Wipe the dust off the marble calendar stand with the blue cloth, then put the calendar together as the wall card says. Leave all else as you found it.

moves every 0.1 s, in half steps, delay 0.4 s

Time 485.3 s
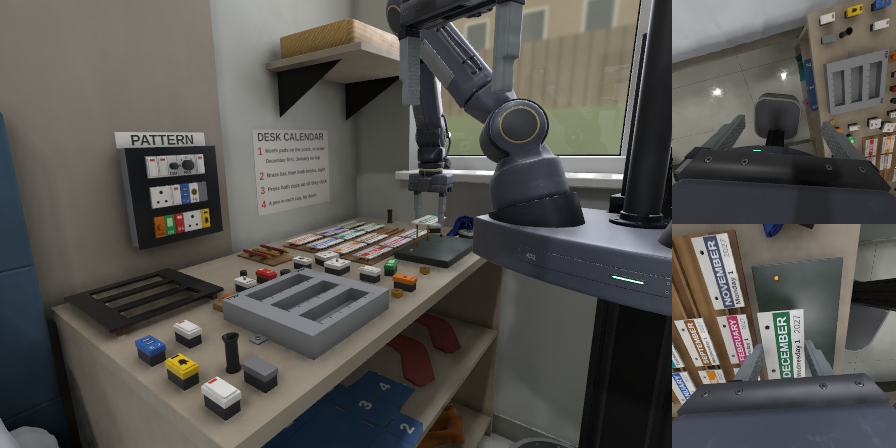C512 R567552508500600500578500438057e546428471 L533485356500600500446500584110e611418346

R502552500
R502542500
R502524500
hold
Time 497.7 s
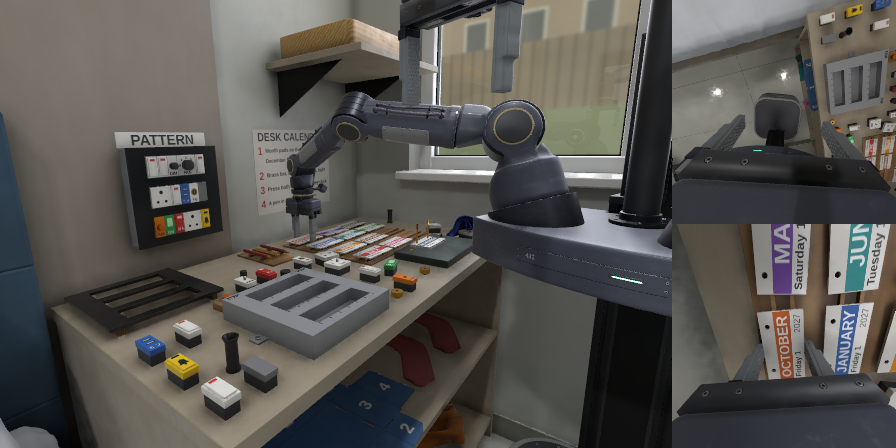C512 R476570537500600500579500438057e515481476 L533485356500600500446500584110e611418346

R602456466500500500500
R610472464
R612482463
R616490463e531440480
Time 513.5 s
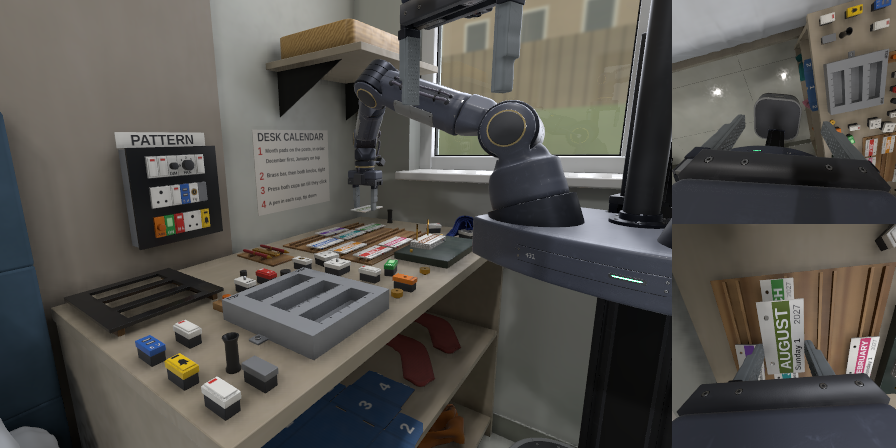C512 R528551561499600501578501438057e530459490 L533485356500600500446500584110e611418346

R568498404
R565498408
R565498406e536450472
R563500406e541454476
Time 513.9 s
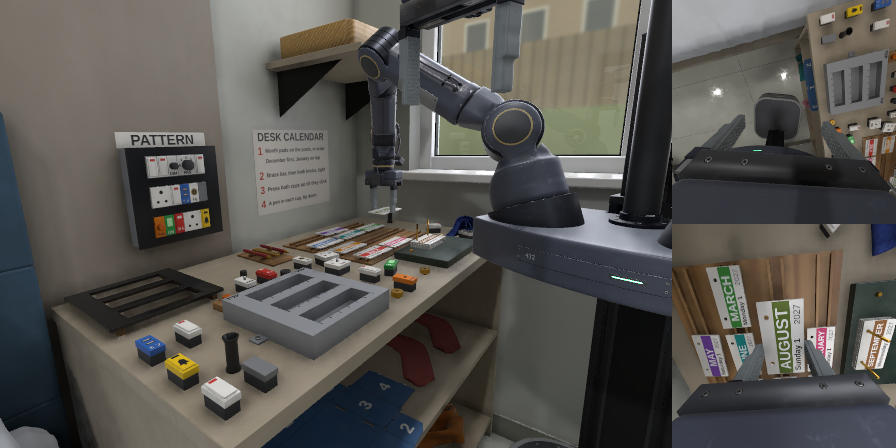C512 R541551542499600501578501438057e532445479 L533485356500600500446500584110e611418346

R559498412e545458481
R548500431e539468488
R535498452
R521500475
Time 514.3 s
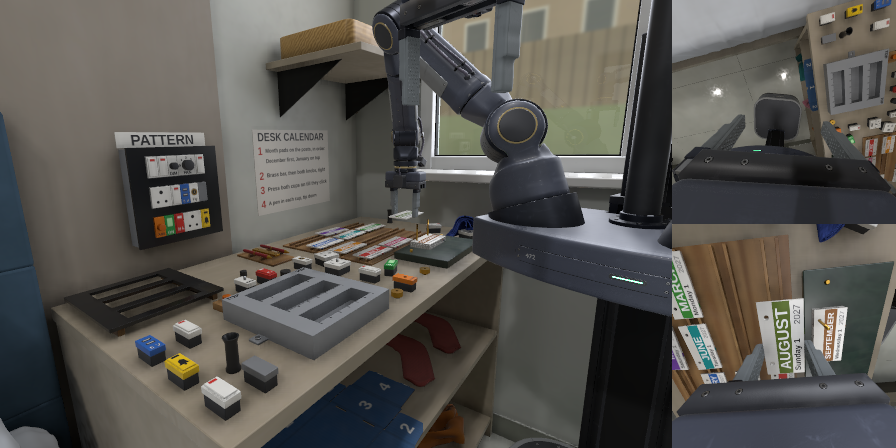C512 R554551522500600500578501438057e540433473 L533485356500600500446500584110e611418346

R509498489
hold
R502498500
hold
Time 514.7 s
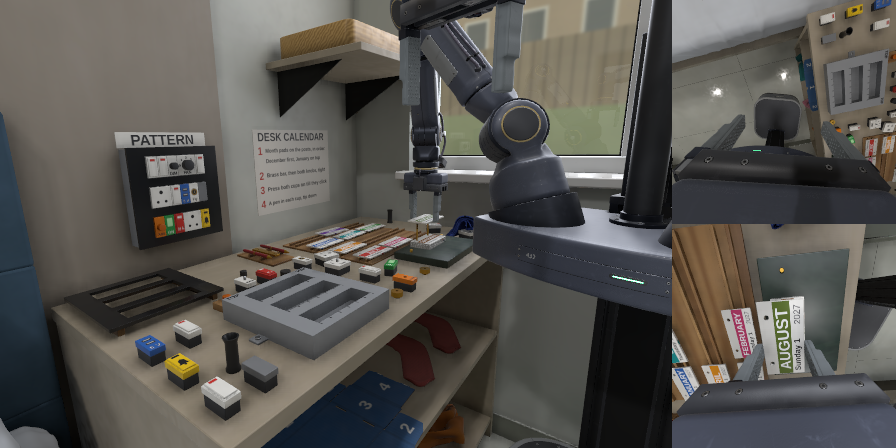C512 R564551507500600500578500438057e549425470 L533485356500600500446500584110e611418346

R504504502
R504512502500498500500
R502520502
R502522500
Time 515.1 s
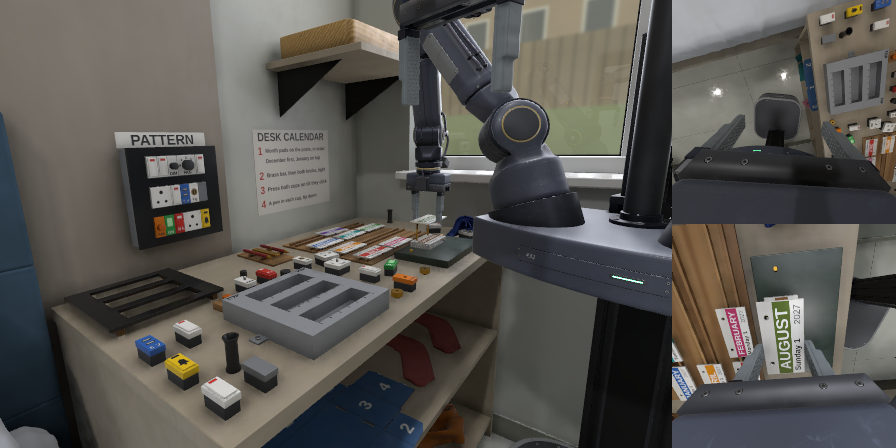C512 R565551506500600500578500438057e549425469 L533485356500600500446500584110e610418346

R502530500
R504540500
R504542500
R502538500
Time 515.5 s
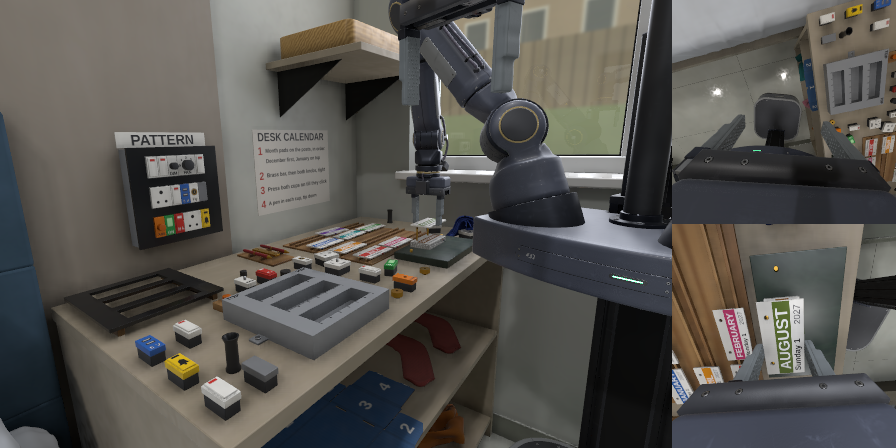C512 R565554506500600500579500438057e548427472 L533485356500600500446500584110e611418346

R502522500
R502508498
hold
hold
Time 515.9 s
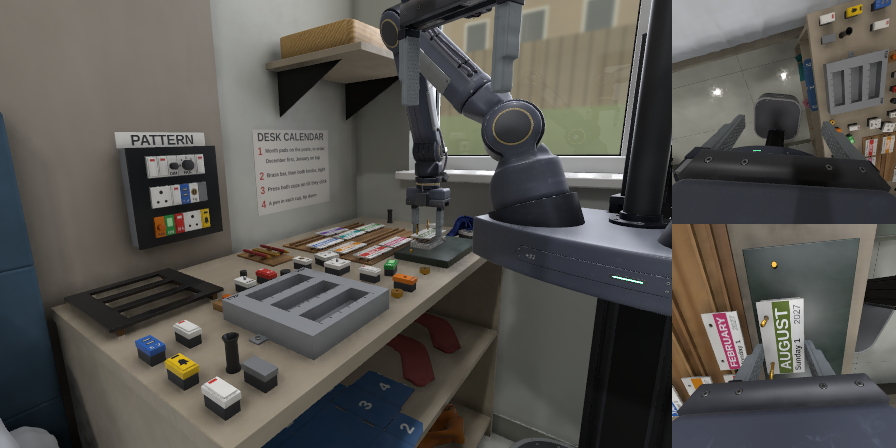C512 R565562506500600500579500438057e544433478 L533485356500600500446500584110e611418346

R504498500500500500515
hold
hold
hold
hold
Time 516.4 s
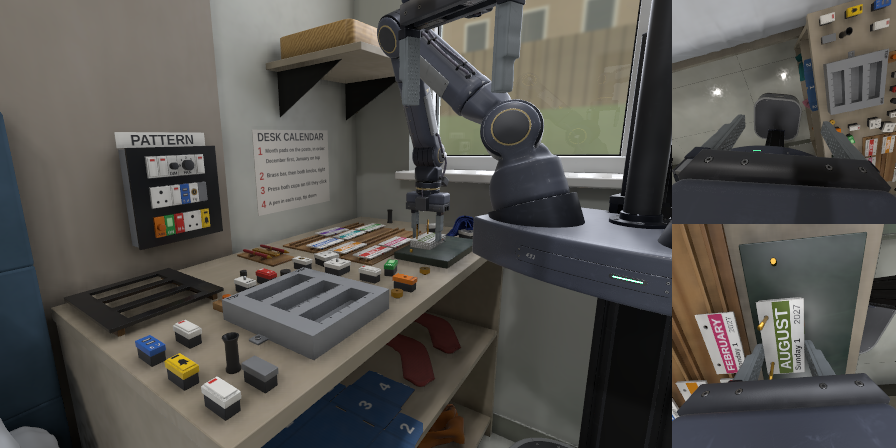C512 R565564506500600500579500438057e542435481 L533485356500600500446500584110e611418346

R492492498
R476482493
R445482487
R415492479500502502500
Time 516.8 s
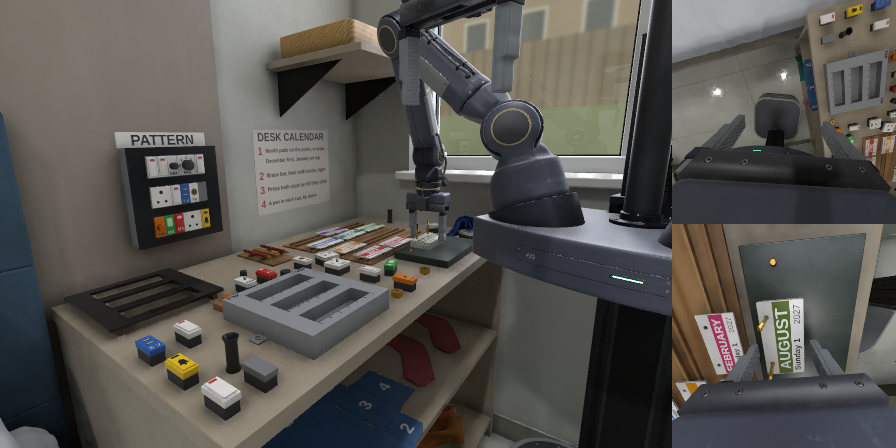C512 R565564506500600500579500438072e542435481 L533485356500600500446500584110e611418346

R396498476
R392500474500504500500
R396504476
R403512478e453530443
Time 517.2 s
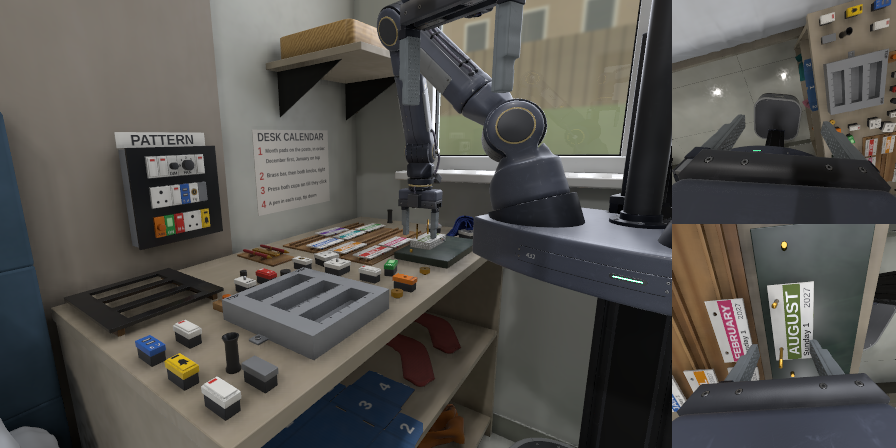C512 R557562504500600500579500438072e542433475 L534485356500600500446500584110e611418346

R429520484500502502500e460532462
R457526490
R484520495
hold
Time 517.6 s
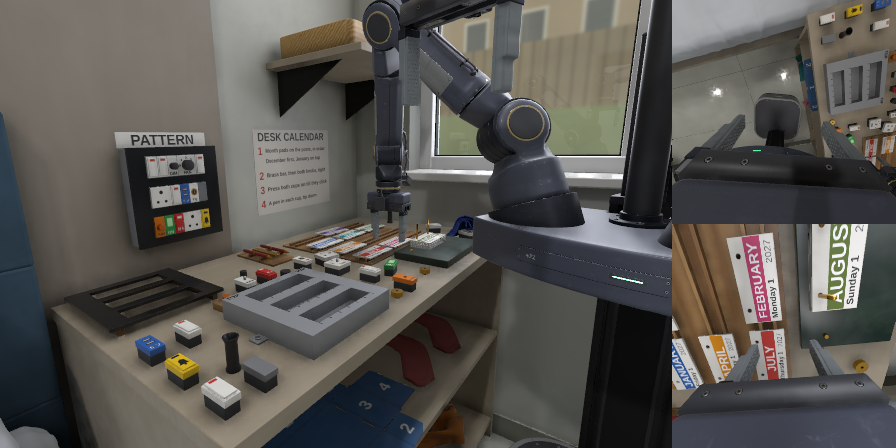C512 R535563499500600500577500437072e533435462 L533485356500600500446500584110e611418346

hold
hold
R502506500
R500512500500502500500
